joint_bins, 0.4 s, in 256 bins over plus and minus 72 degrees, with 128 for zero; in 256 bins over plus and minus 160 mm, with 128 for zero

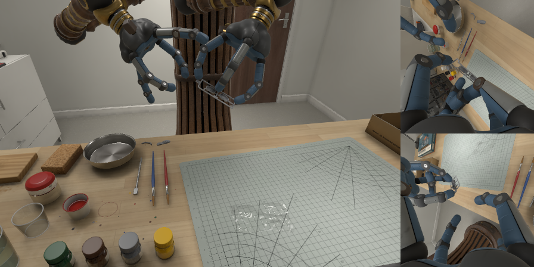R joints 64 65 -76 106 91 -69 163, 727 -208 231, 29 66 -70, -49 -52 -70, 195, tips 0 -141 158, 37 0 179, 0 140 161, -37 0 179. L joints -62 79 86 97 -39 -99 -44, 776 -97 222, 29 -58 -76, -89 12 -43, 0, tips 0 -34 123, 60 0 180, 0 -20 179, -60 0 180. Torso joints 375. Camera 1332 -232 434, -84 12 -54, 15 99 -1

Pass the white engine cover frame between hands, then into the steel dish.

121 128 128 125 124 130 132 255 128 128 128 128 128 128 128 128 128 128 128 128 131 129 128 126 129 122 125 0 128 128 128 128 128 128 128 128 128 128 128 128 128
